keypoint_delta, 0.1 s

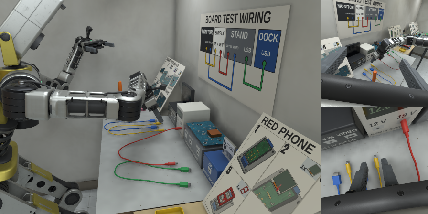R -4 414 994, 44 89 7, 16 0 -99, 28. L -304 121 1273, 76 7 -65, -65 13 -75, 110. Base. Camera 480, 0 34 94, 100 0 0

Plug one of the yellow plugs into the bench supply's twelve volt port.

R500500499500500497499501506 L500500500 B500500500
